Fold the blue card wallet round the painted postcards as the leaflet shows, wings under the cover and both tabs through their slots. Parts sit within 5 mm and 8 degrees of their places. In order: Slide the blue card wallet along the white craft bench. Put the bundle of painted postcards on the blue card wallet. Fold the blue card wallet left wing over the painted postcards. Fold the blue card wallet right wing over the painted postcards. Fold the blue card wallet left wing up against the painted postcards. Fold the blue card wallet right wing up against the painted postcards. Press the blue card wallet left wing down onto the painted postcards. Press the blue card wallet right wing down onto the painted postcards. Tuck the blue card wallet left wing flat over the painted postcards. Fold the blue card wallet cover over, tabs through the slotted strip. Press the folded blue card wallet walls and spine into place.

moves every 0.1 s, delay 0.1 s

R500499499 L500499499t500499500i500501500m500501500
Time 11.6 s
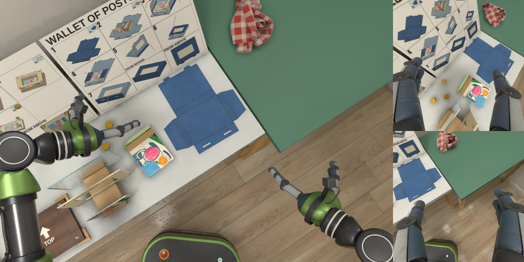C579 R568686259498569572600498505126t500425646i512574647m488574647e548638143 L446676293524572565592504462126t500575645i512426647m488426647e433635179

R498500500501496495500 L506497496500499499500t500491500i500509500m500509500
R494500501503490488500 L516493491499498498500t500488500i500512500m500512500
R488500504505482478500 L528491483498497497500t500489500i500511500m500511500
R484500506507475471500 L536492475497497496500t500489500i500511500m500511500
R480499507508469466500 L540494468496496495500t500489500i500511500m500511500
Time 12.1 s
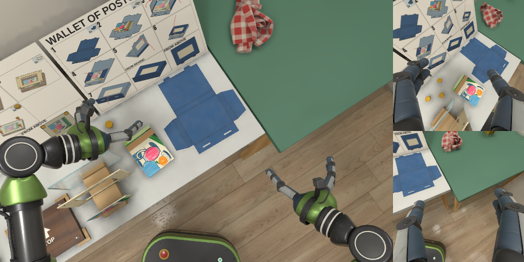C579 R565687260500567574596480518126t500425646i512574647m488574647e548638142 L452674290524573564593501464107t500563646i512439647m488439647e435635176

R478498508508466465500 L539497464495496495500t500489500i500511500m500511500
R476498507507465465500 L536501460494497495500t500489500i500511500m500511500
R475498506506465466500 L533503458493497495500t500494500i500503500m500503500
R474498504506464467500 L529505455492497495500t500491500i500507500m500507500
R473498502505463468500 L526506453492497495500t500497500i500503500m500503500
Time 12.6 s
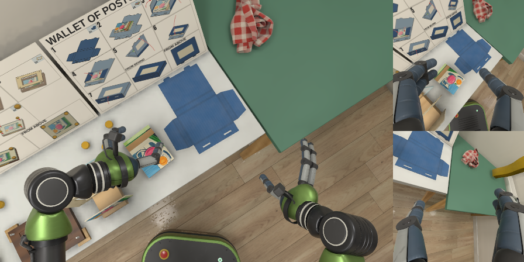C579 R555686263493559580554435553126t500425646i512574647m488574647e548638144 L468674274525577559595492470079t500548646i512452647m488452647e438638161

R473498499504463468500 L523507452492498495500t500497500i500504500m500504500
R474498498502462468500 L521508451491498495500t500491499i500507500m500507500
R475498496501462468500 L518508450491498496500t500479496i500516498m500516498
R477498495500462469500 L516508449490498496500t500494499i500505499m500505499
R479498493499463469500 L513507448490498497500t500508501i500496500m500496500
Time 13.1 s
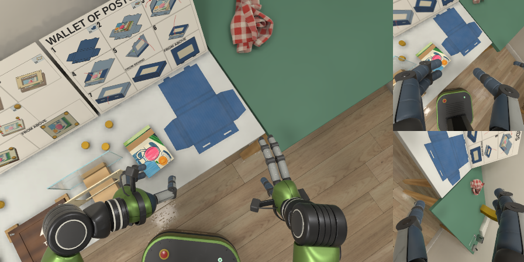C579 R544686263477563574482423561126t500425646i512574647m488574647e548638146 L478677252528582549595482476051t500532644i512464646m488464646e438638145

R481497492498463468500 L511507448490498497500t500513502
R483496490497463467500 L509507447490498497500
R486494489496464467500 L508506447490498497500
R489492488495465466500 L506505446490499498500
R492489488493466465500 L504505446490499498500
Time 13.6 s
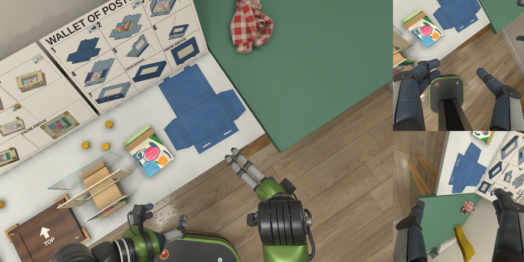C579 R536685259475579556421450534126t500425646i512574647m488574647e548638148 L483681229530588537595475482069t500543646i512457647m488457647e434634128

R494487488493469467500 L502504451491499498500
R496487490493475472500 L501503458492498499500
R498490492495483480500 L500501471494499499500
R500494496
L500500494
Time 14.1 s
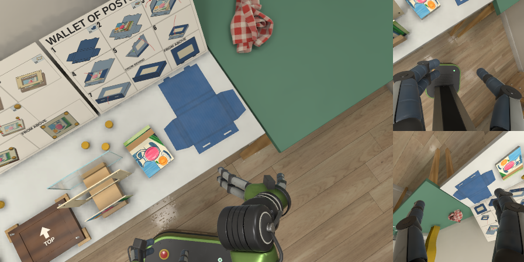C579 R534680254492591541400491501126t500425646i512574647m488574647e546638150 L483682211531591527595471488069t500544646i512457647m488457647e429629115

hold
hold
hold
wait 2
R500499497 L500499498
hold
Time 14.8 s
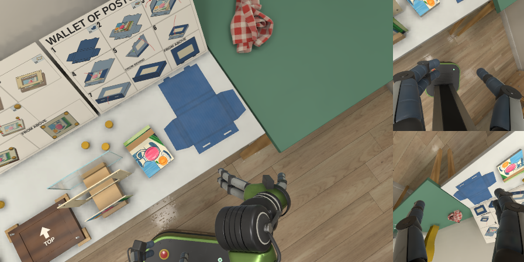C579 R534680254493591541400492500126t500425646i512574647m488574647e546638150 L483682210532591527595471487069t500544646i512457647m488457647e428629114

hold
hold
L500500499
B501497504
B504489513
B508478526
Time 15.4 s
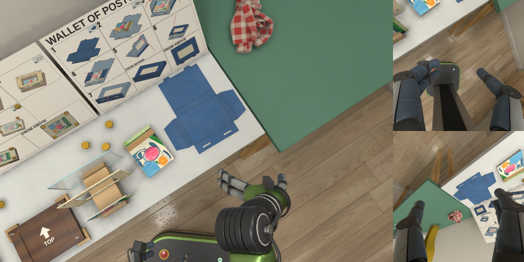C579 R534680254492591541400492499126t500425646i512574647m488574647e548638151 L483682210532591527595471488069t500544646i512457647m488457647e430628114

B512467539
B516458550
B520450560
R502501501 B523444568
B525440573
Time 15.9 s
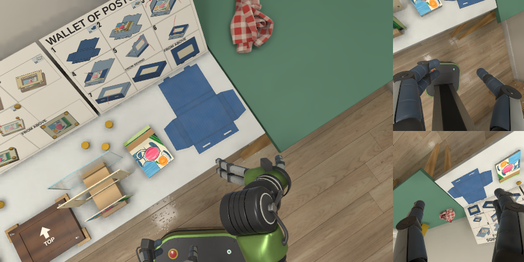C579 R533679265486591539402492485126t500425646i512574647m488574647e562638164 L490682213527591531596471502069t500544646i512457647m488457647e450629111

B527438576
B527438576
B525440574
B523444569
B521450562
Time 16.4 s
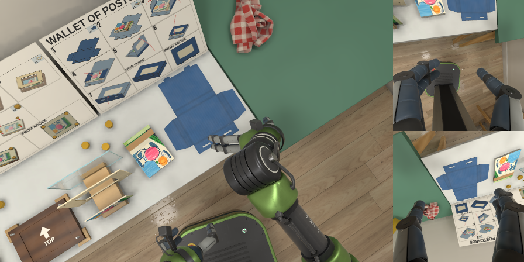C579 R528680284476591534409492458126t500425646i512574647m488574647e582638194 L500682223518591537591471528069t500544646i512457647m488457647e490628113

B518457552
B513466541
B509476529
B504487516
hold
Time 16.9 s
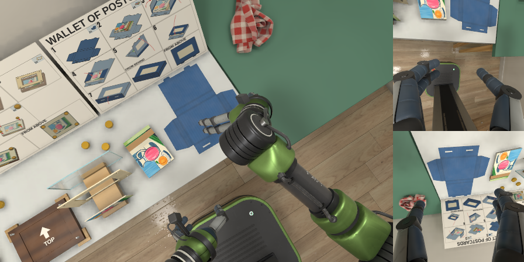C579 R521680296470591529419492443126t500425646i512574647m488574647e591638218 L504682231510591540585471545069t500544646i512457647m488457647e515628120

hold
hold
hold
hold
hold
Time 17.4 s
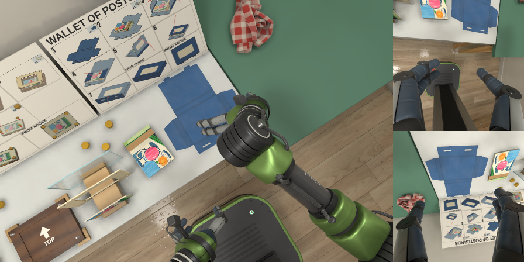C579 R520680295471591529419492442126t500425646i512574647m488574647e591638218 L504682230510591540584470545069t500544646i512457647m488457647e515628120

hold
hold
hold
hold
R500501499 L500501499
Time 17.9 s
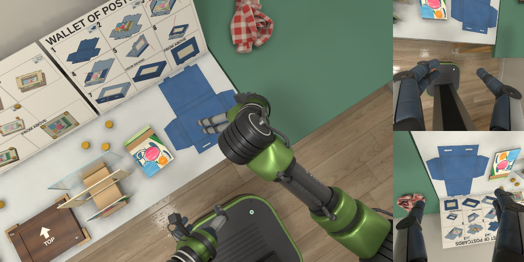C579 R520680296470591529419492442126t500425646i512574647m488574647e591638218 L504682231510591540585471545069t500544646i512457647m488457647e515628120

R501506500e500507500 L501506500e500507500
R501514500e500515500 L501514500e500515500
R501523500e500523500 L501523499e500523500
R501529499e500526500 L501529499e500526500
R500531499e501527500 L500532499e500527500
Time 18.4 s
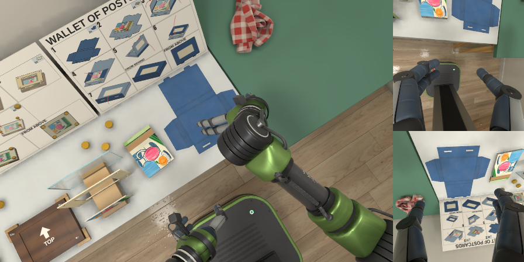C579 R520686296470591529419492442126t500425646i512574647m488574647e591644218 L504688231510591540585471545069t500544646i512457647m488457647e515635120

R500529499e500526500 L500529499e500527500
R500527499e500526500 L500528499e500526500
R501525499e500526500 L501525499e500526500
R501526499e500526500 L501526499e500526500
R501525499e500526500 L501525500e500526500
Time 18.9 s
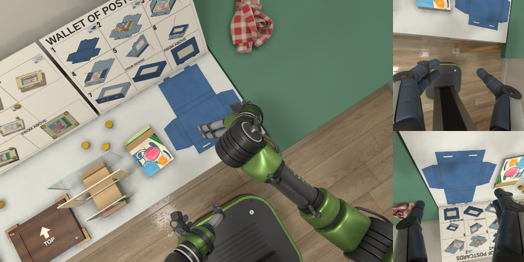C579 R520698296471591529419492442126t500425646i512574647m488574647e591656218 L504701230510591540584471545069t500544646i512457647m488457647e515647120

R501524500e500526500 L501525500e500526500
R500524500e500526500 L501525500e500526500
R500522500e500526500 L501522499e500526500
R500517499e499524500 L500517499e500524499
R501509499
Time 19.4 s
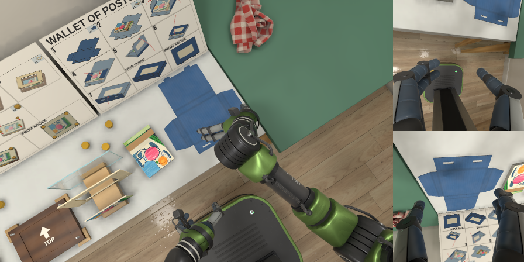C579 R520708296470591529419492442126t500425646i512574647m488574647e591665218 L504711231510591540584471545069t500544646i512457647m488457647e515656120

hold
hold
hold
hold
hold
R494516505498501497500
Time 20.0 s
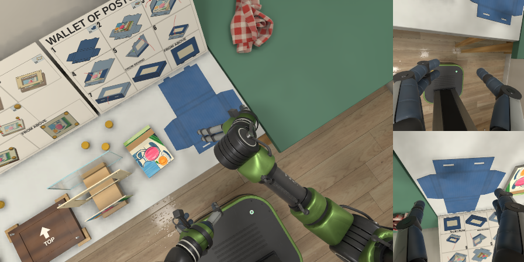C579 R520711296470591529419492442126t500425646i512574647m488574647e591669218 L504713230510591540585471545069t500544646i512457647m488457647e515659120

R489532510496503495500
R487541511494504493500
R490539508494504492500
R494533504495503493500
R498527501496503494500
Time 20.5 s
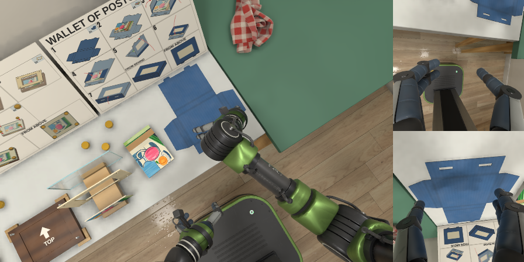C579 R517723299478595524416495446126t500425646i512574647m488574647e583668224 L504713231510591540584471545069t500544646i512457647m488457647e515659120

R500519500
R500512499
R501509499
R501508499
hold
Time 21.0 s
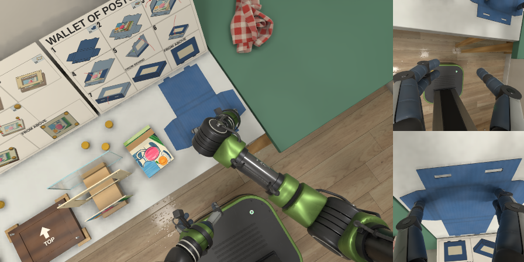C579 R516732299484596521414497448126t500425646i512574647m488574647e578666227 L504713230510591540585471545069t500544646i512457647m488457647e515659120

hold
R501503499499500500500
L501500500
hold
R502502498
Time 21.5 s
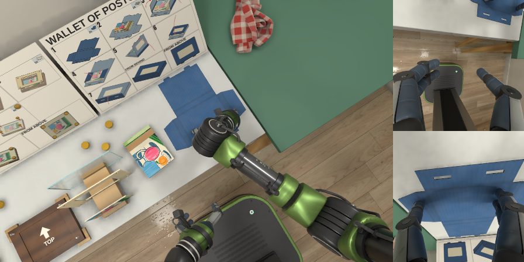C579 R516732299484596521414497448126t500424645i512574647m488574647e578666227 L504713230510591540584471545069t500544646i512457647m488457647e515659120

R506502489500499500500
R511502478
R516502467
R518502462500499500500t500501501
R518502462500498500500
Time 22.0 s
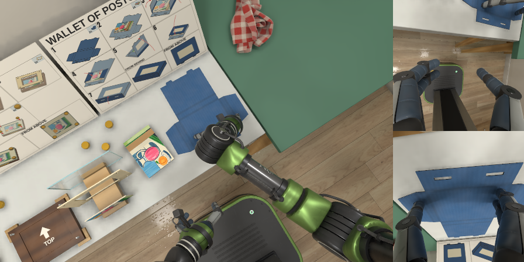C579 R519733294484596521415498448126t500424645i512575646m488574647e582668223 L504713231510591540584471545069t500544646i512457647m488457647e515659120

R516501467t500502501i500498501
R511496477
R506490488
R498480495
R493473498
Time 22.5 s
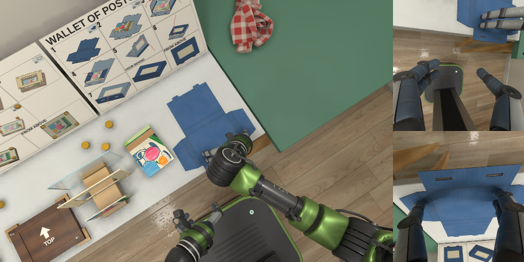C579 R524731282484596521416498446126t500425646i512574647m488574647e592669216 L504713230510591540585471545069t500544646i512457647m488457647e515659120

R494478498t500499500i500501500
R497488499
hold
hold
hold
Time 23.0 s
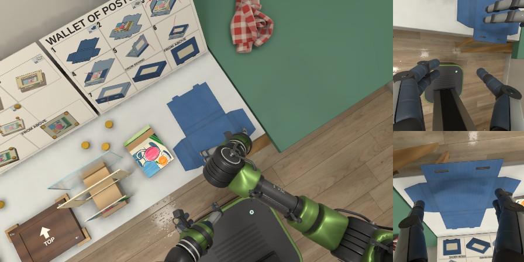C579 R522724281484596521416498446126t500425646i512575647m488574647e591669217 L504713230510591540585471545069t500544646i512457647m488457647e515659120

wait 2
Rt500499499i500501499m500502499
Rt500491495i500509495m500509495
Rt500481488i500519489m500519489
Rt500476484i500524485m500524485
Rt500480485i500520486m500521486
hold
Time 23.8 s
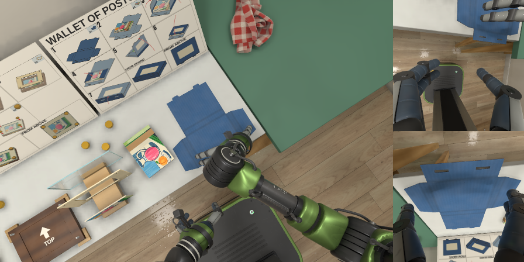C579 R522724281484596521416498446126t500402631i512597633m488597633e591669217 L504713230510591540584471545069t500544646i512457647m488457647e515659120

hold
hold
Ri500501499
R495499499500495500500t500510506i500491505m500491505
R485497499500487499500t500503502i500498501m500498501
R471494498500476499500t500510507i500493505m500493505
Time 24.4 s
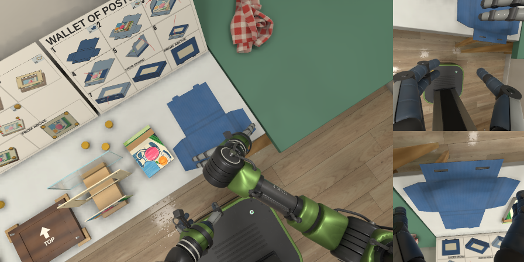C579 R520724281483597520419498441126t500403631i512597632m488597632e590669217 L504713230510591540585471545069t500544646i512457647m488457647e515659120

R459493497500466498500t500505503i500495503m500495502
R450494496500458498500m500495502
R444496496500454498500t500503502m500496501
R441499496500452498500t500504502i500499500m500498501
R440502496500451498500t500515508i500492505m500490506
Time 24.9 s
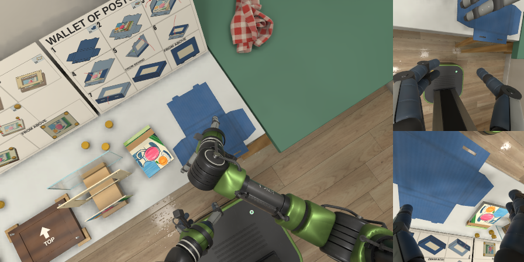C579 R499722280479597507467500406126t500409635i512592635m488591635e582668221 L504713230510591540584471545069t500544646i512457647m488457647e515659120

R439506496500450498500t500500501i500498501m500499501
R439509496500450498500t500504502i500494503m500496502
R442512497500452498500t500493496i500502498m500504498
R447513497500457499500m500503499
R456513497500464499500
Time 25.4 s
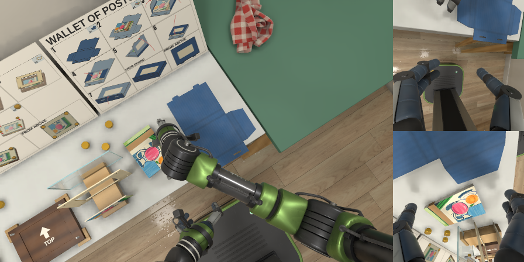C579 R475726278484598493533499406126t500412637i512587637m488588637e569664227 L504713230510591540584471545069t500544646i512457647m488457647e515659120

R466511497500472500500
R479508498500482500500i500501500
R490504499500491501500
hold
hold
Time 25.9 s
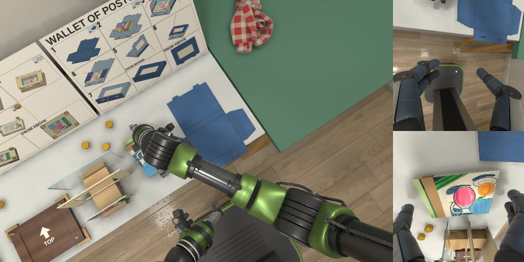C579 R463730277488599488562498421126t500409635i512590636m488590636e557659232 L504713230510591540584471545069t500544646i512457647m488457647e515659120

hold
hold
R500504499t500503503i500496503m500494504
R499508498500499500500t500511508i500488508m500486509
R499509498t500512508i500488508
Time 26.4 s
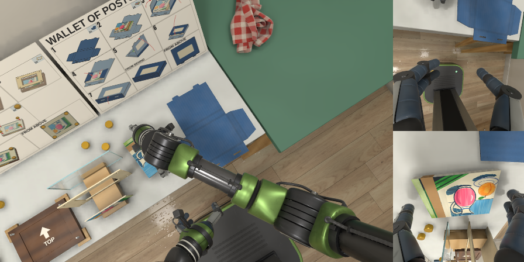C579 R463731277487598488562499422126t500412638i512587639m488586640e557659233 L504713230510591540584471545069t500544646i512457647m488457647e515659120

R500506498t500513508i500488508m500487507
Rt500513505i500489505m500488504
Rt500507502i500497501m500497501
R501501499t500504501m500498501
Rt500508504i500495502m500494503
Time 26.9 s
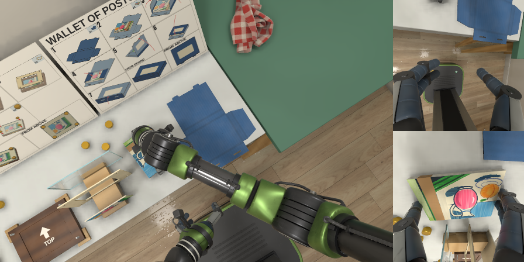C579 R462733277487599488563499422126t500422643i512578644m488577645e557658233 L504713230510591540584471545069t500544646i512457647m488457647e515659120

Rt500511504i500491503m500490504
hold
R501496499t500513505i500489505m500487505
R502491500500501500500
R503487500500508501500
R506486501500516501500m500488504
R510486501500521500500
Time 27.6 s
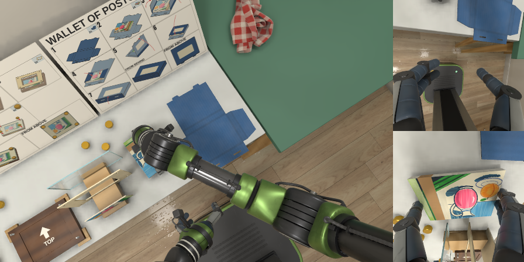C579 R463731277487598488560499420126t500423644i512577645m488576646e557659232 L504713231510591540584471545069t500544646i512457647m488457647e515659120

R514487502500523500500
R519491503500523500500
R523495504500523500500
R527498504500523500500
R530499505500523499500
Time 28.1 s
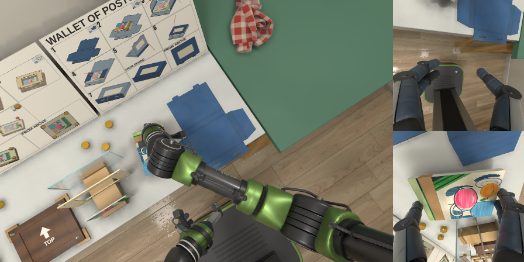C579 R469727278483598493531499405126t500423644i512577646m488576646e562661229 L504713230510591540584471545069t500544646i512457647m488457647e515659120

R533499505500523499500
R534499506500523499500
R536500506500523500500
R537500506500523500500 L501500500
R538500506500523500500 L499502504499500499500
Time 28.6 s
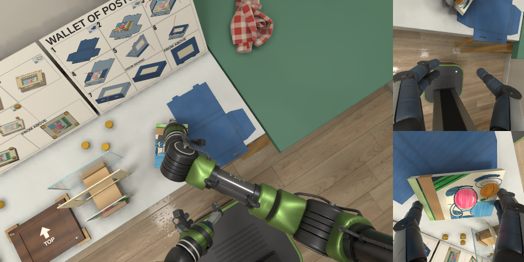C579 R484727281482598500492498400126t500423644i512577646m488576646e572665226 L504713230510591540584471545069t500544646i512457647m488457647e515659120

R538499506500523499500 L498504510498501498500
R537499506500523499500 L496507516497501497500
R536500506500523499500 L494510520497502497500
R534500506500523500500 L493513525497502497500
R532500506500523500500 L492514528497501497500
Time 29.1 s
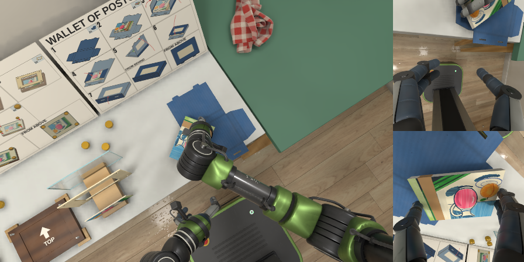C579 R499727284483598505461498408126t500423644i512577646m488576646e578667224 L503716235514592537584469544069t500544646i512457647m488457647e513662127

R530499505500524500500 L492514529497501497500
R527499504500524499500 L492513528497501497500
R523499503500523499500i500491503 L493512525497502497500
R518499503500523499500 L494511522497502497500
R513499502500523500500 L495509517497501497500
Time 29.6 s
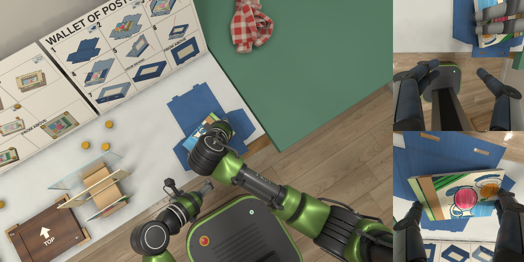C579 R512727286486598511431498427126t500423644i512577646m488576646e581667223 L499722247519593533584467544069t500544646i512457647m488457647e507667142

R509499501500522500500 L496507514497501498500
R505499500500515500500 L497504508
hold
hold
hold
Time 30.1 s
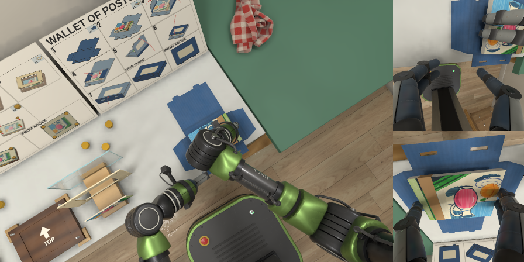C579 R515727287489598514414498449126t500423644i512577645m488576646e579667224 L497725253522593529583467544069t500544646i512457647m488457647e503669150

R502507499500501500500
R503514499500502500500
R503516499
R502513500t500510504i500493502m500492503
Rt500503501i500498501m500497501
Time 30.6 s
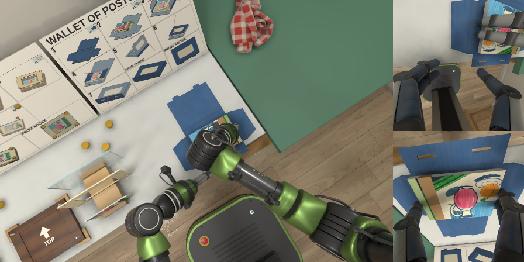C579 R516731287490598514413498450126t500423644i512577645m488576646e579667224 L497725253522593529583467544069t500544646i512457647m488457647e503669150

Rt500499500i500501500m500501500
Rt500498499i500502499m500502499
Rt500497498i500503498m500503498
Rt500496497i500504497m500504497
Rt500496497m500505497
Rt500498499
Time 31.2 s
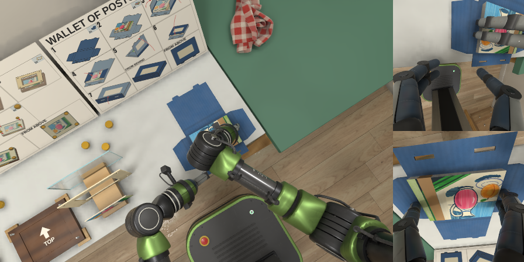C579 R516732287490598515413498450126t500419642i512580643m488579644e579667224 L497725253522593529583467544069t500544646i512457647m488457647e503669150

Rm500502499
R500499499
R500497499
R500489499
R503482502500499500500t500504503i500496503m500495503
R515484513500495500500t500505503i500495503m500494503
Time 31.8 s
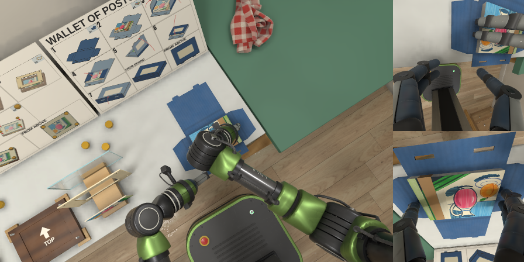C579 R516731287490598515413498450126t500417641i512582642m488582642e579667224 L497725253522593529583467544069t500544646i512457647m488457647e503669150

R529491527500490500500t500506503i500495503m500494503 L501499501500500499500
R539498536501486501500i500498501m500498501 L500498512499500499500
R542501539501484501500t500505502i500496501m500497501 L499497523498500499500
R540502537502484501500t500502501i500496502m500498501 L497498531497501498500
R536502534502484501500t500504502i500495502m500496502 L497499531497501498500
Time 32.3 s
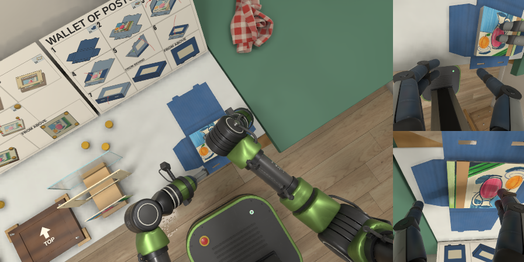C579 R527728298487598513422498438126t500424644i512577645m488577645e586668223 L497725257523593528583466544069t500544646i512457647m488457647e502669154

R530502528502484501500t500508503i500492503m500492503 L497501527497501498500
R524502522502485501500t500499500i500500501m500499501 L498503522497501498500
R515508512501490500500t500497499 L498506516497500498500
R507513505501495500500i500503499 L499508511498500498500
R502512500 L499507506
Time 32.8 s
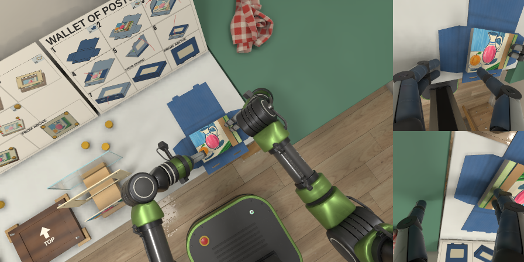C579 R540729310483598511438498422126t500426646i512573647m488573647e590669221 L496726268527594523583466545069t500544646i512457647m488457647e497669167

hold
Ri500496502
Ri500494503
hold
Ri500492503
